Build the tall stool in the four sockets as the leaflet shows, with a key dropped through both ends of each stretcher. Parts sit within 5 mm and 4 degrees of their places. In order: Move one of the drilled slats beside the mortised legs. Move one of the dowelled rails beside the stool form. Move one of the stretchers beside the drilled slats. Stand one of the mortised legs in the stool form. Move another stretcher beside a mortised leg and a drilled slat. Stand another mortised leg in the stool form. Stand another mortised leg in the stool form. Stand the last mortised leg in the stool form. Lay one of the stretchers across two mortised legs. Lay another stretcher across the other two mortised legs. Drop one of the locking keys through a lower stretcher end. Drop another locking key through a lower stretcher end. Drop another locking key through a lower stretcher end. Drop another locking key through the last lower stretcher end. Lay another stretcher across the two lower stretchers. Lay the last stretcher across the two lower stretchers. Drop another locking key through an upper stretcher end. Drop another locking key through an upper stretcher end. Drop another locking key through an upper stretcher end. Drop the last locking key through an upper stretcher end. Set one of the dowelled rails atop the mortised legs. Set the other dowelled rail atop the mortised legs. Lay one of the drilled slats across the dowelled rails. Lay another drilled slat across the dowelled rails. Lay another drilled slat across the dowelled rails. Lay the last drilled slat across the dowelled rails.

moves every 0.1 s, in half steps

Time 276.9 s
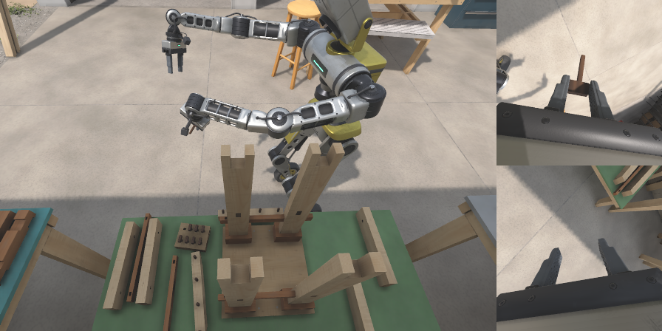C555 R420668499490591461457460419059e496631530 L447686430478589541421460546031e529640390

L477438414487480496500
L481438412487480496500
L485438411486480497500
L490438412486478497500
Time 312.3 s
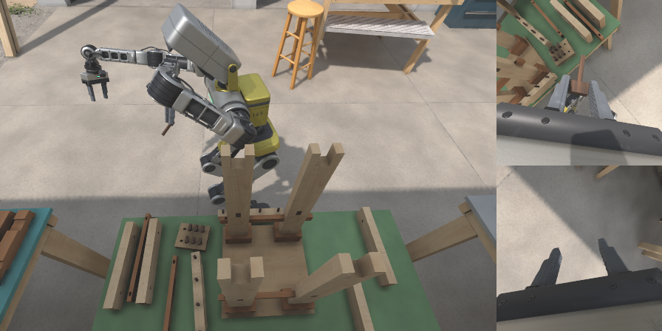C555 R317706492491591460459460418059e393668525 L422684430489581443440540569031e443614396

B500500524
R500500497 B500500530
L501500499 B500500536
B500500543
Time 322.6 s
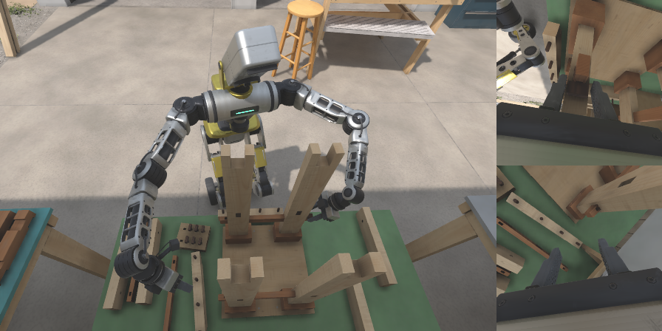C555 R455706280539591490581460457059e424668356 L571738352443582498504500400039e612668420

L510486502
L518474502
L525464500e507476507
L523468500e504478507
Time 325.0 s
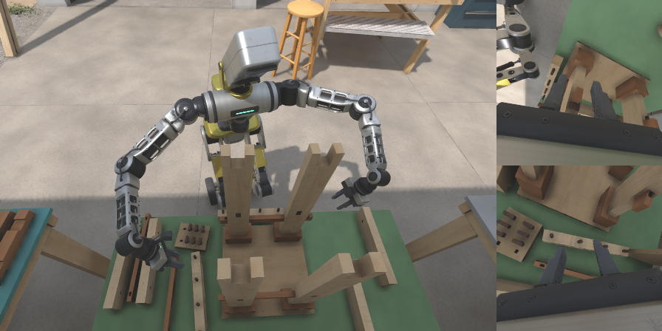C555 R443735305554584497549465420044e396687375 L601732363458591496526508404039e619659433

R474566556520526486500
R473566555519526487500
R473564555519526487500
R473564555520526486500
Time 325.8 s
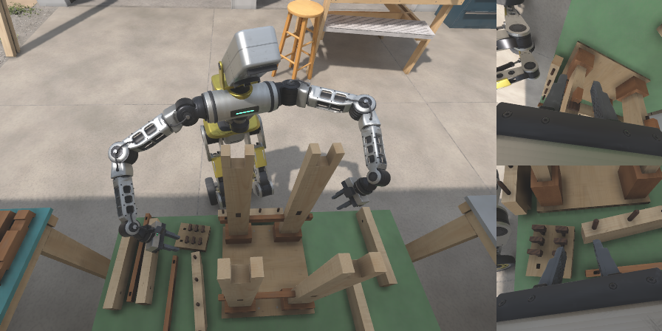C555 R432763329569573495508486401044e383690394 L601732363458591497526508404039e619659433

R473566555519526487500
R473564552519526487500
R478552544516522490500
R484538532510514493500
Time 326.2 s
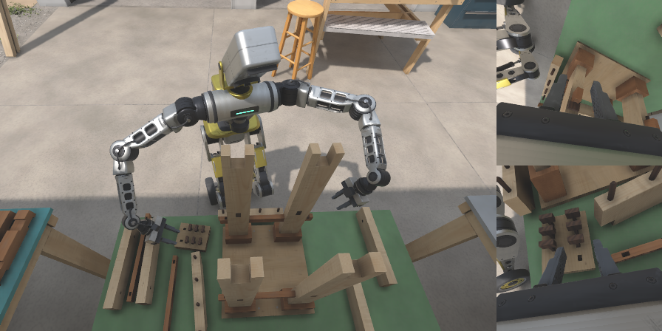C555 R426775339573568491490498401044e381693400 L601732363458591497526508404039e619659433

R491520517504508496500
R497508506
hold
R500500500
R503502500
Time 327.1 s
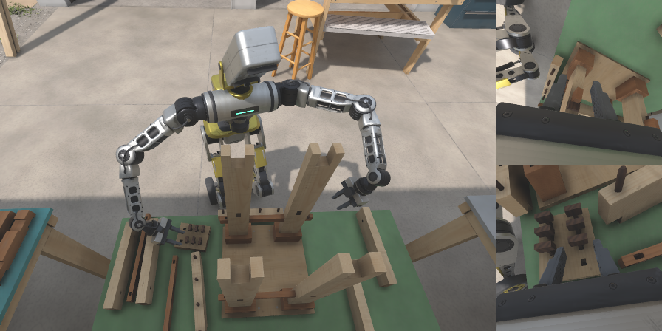C555 R432783340575566492489500401044e385700399 L601732363458591497526508404039e619659433

R517518497
R514512497
R507506499
hold
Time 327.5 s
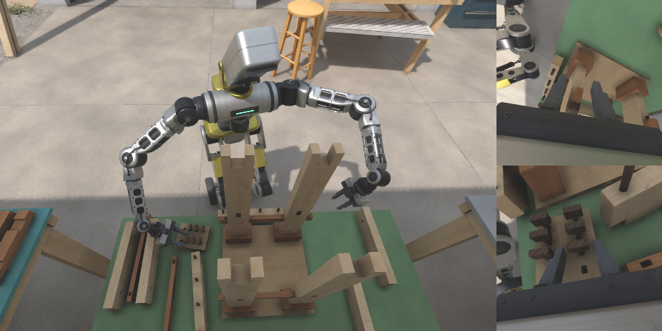C555 R435785339574566492489500401044e387702399 L601732363458591497526508404039e619659433

hold
hold
R500500500500500500460
R500500500500500500460
R500500500500500500469
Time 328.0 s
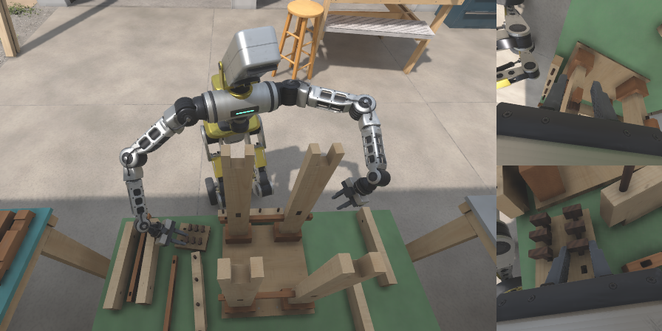C555 R435785339574566491489500401031e387702399 L601732363458591497526508404039e619659433

hold
R500494500
R500484500
R500464500
R499442501
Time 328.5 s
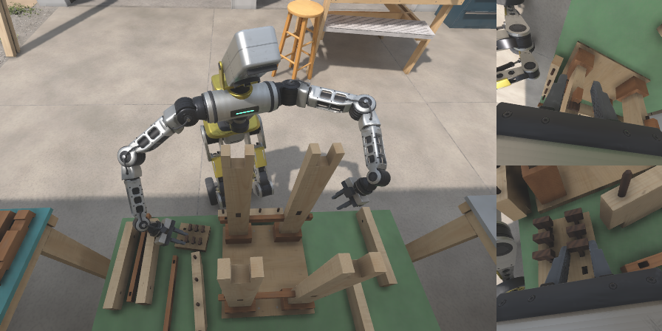C555 R435782339574566491488500401031e385699399 L601732363458591497526508404039e619659433

R500444500
R500470500
hold
hold
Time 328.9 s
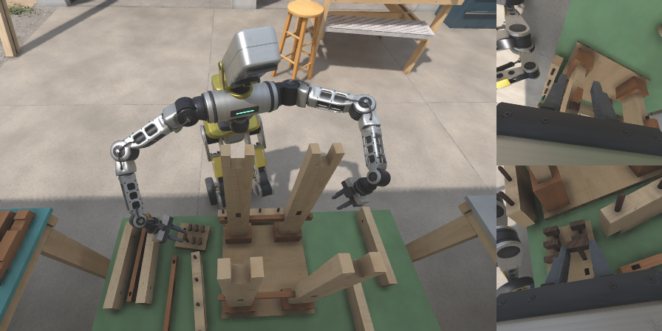C555 R435774340574566491489500401031e381693400 L601732363458591497526508404039e619659433

hold
R486484491500504500500
R469466483501506501500
R454450473500510503500
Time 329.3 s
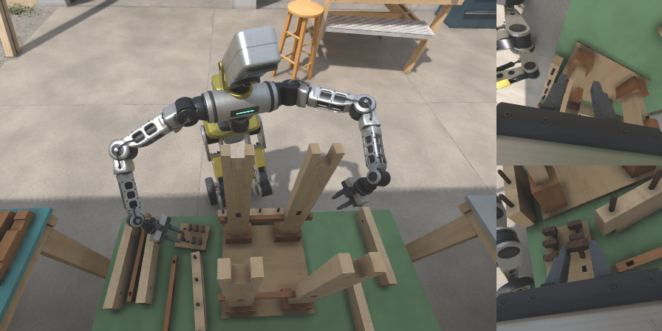C555 R431771338574567490486500401031e380691400 L601732363458591497526508404039e619659433

R444440466499512501500
R438434465501514501500
R438434465501514501500
R438434463500514503500
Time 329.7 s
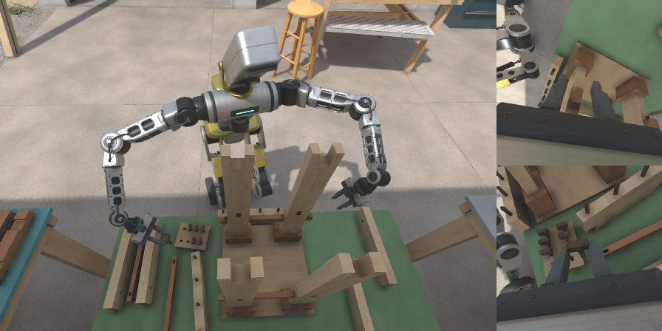C555 R420759331572568484478500403031e377680400 L601732363458591497526508404039e619659433

R437434464500512503500
R437432464500514503500
R438434465499514501500
R440434464500514500500
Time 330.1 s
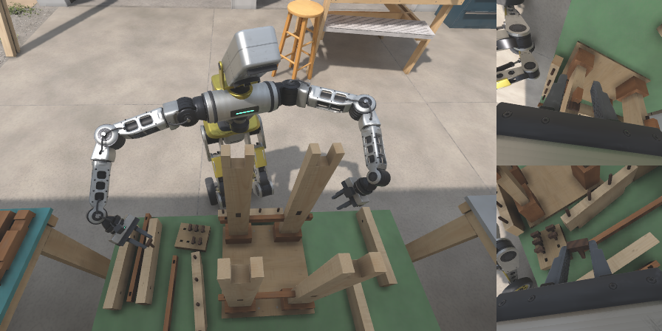C555 R405743323568569475467499406031e375672400 L601732363458591497526508404039e619659433

R440434464501512501500
R437434464500514503500
R437434464500514503500
R438434465500514503500
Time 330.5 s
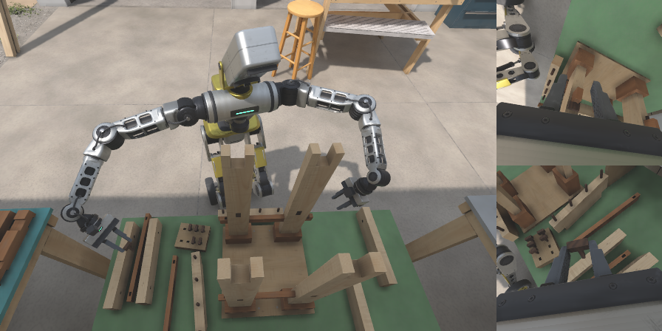C555 R392728315564570469457499410031e376671399 L601732363458591497526508404039e619659433

R441438465500512503500
R449448471500510503500
R465462478501508501500
R482480487
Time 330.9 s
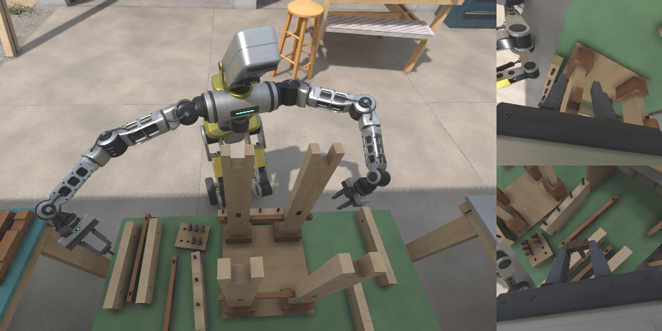C555 R381717309561571465450499413031e379675393 L601732363458591497526508404039e619659433

R493494496500502500500
hold
hold
B499500499
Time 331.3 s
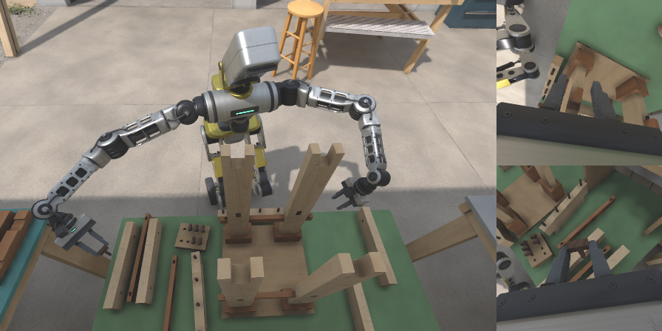C555 R380716308560571464450499414031e379675393 L601732363458591497526508404039e619659433

B490500495
B475500488
B460501480
B453501477
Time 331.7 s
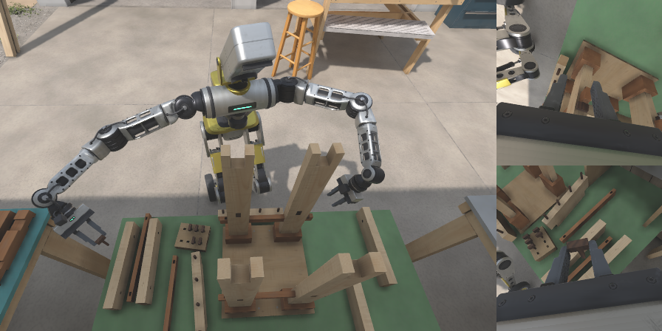C555 R373716321559571462447499415031e374675405 L595732368458591498523509403039e616659438

B456501478
B468500484
hold
R503502497 B507500498
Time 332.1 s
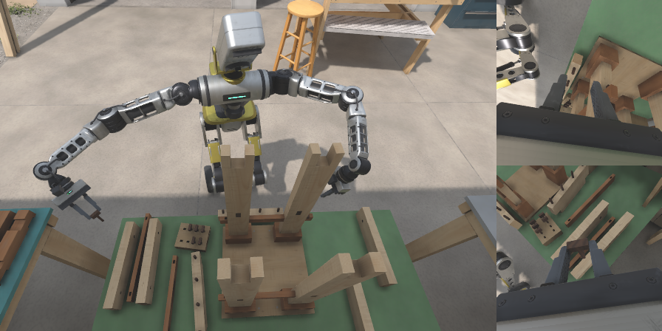C555 R362716341557571459443499418031e368675425 L587731377458591500518508402039e611659446

B525500498
B539500496
B546500495
B543500494
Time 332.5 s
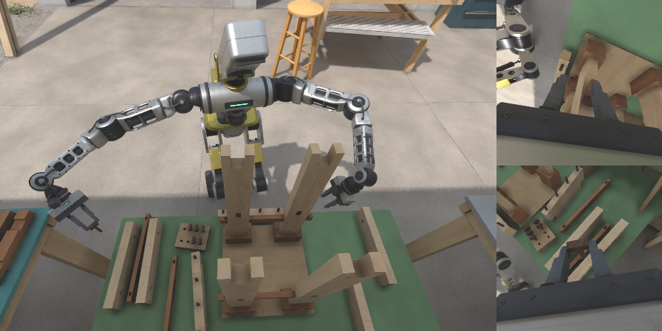C555 R364716328557571459442499419031e371675412 L589732362458591500517508402039e614659430

B532500496
B516500498
B503500505
B497500516
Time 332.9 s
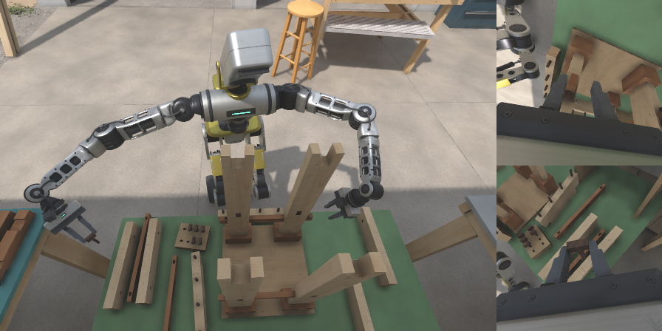C555 R366716319557571459442499419031e373675403 L591732352458591501517509402039e615659421

B498500530
R503500497 L503500500 B500500542
B500500553
L501500501 B500500562
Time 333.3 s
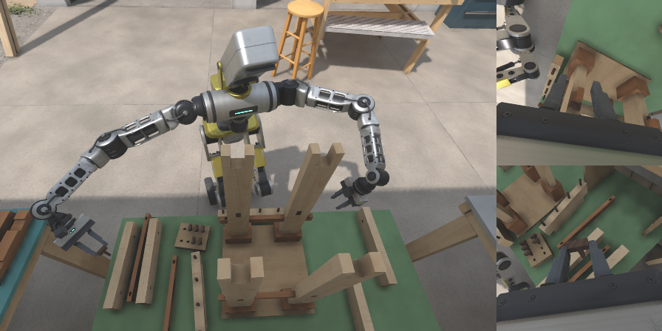C555 R383716306561571465452499412031e379675390 L602732366458591496528508404039e619659436

R501500499 B500500569
L501502501 B501500574
B501500576
R500498500 B500500575
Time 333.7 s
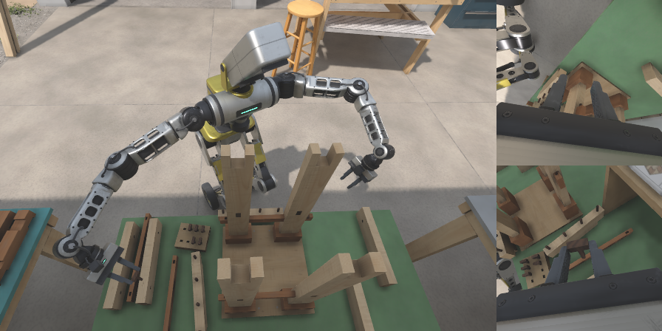C555 R418716285567571480472499404031e397675367 L620732392460591486548508413039e620659464

B500500571
B500500565
B500500558
B500500548
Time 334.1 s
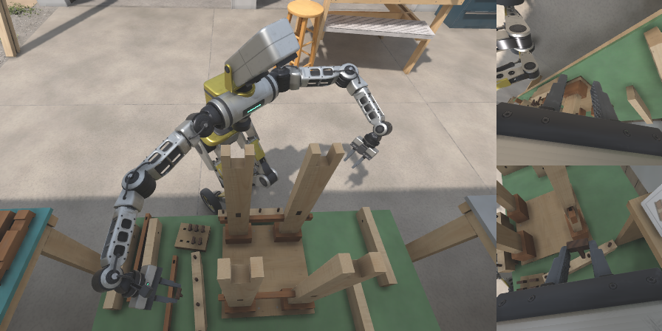C555 R454716274570571493491499400031e416675350 L630732418463591479565508424039e616659490

R497500500 L499498499 B500500537
B500500524
R497500500
R496500501 L500500497
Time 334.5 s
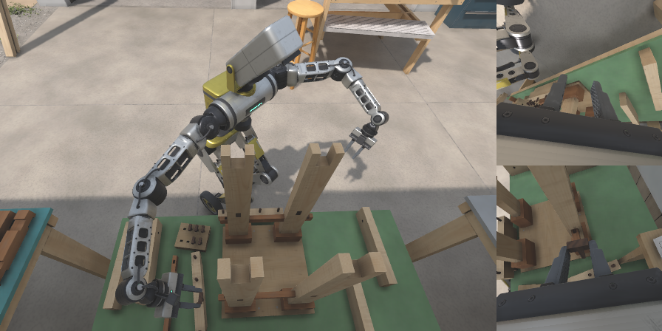C555 R468716272570571499499499400031e425675344 L632732429465591476570508429039e613659499

hold
hold
hold
R514504503500498497500
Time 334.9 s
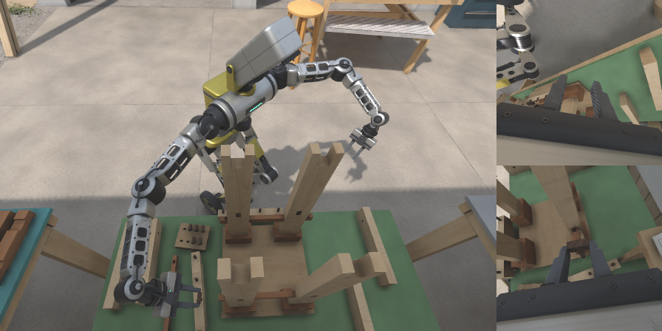C555 R467716272570571498499499400031e424675345 L632732428465591476570508429039e613659498

R531506506501496496500
R545510509500494494500
R552512510500494494500
R549512510501496493500
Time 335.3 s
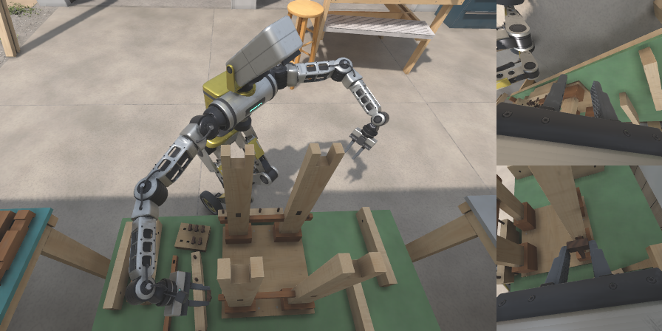C555 R475718274573568501503499400031e425677344 L632732428465591476570508429039e613659498

R541510507500496494500
R532512505500498497500
R530514502
R523514500
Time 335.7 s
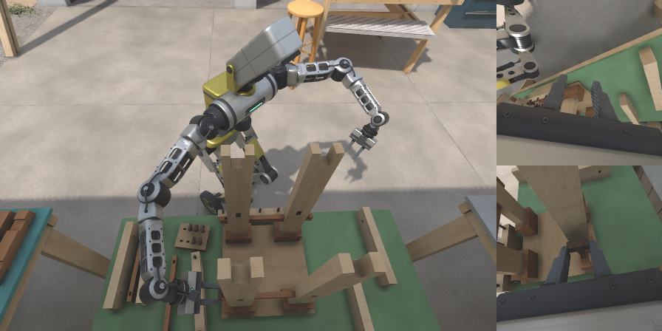C555 R482720275575567503504500400031e427680344 L632732428465591476570508429039e613659498

R517510500
hold
hold
R500500500
hold
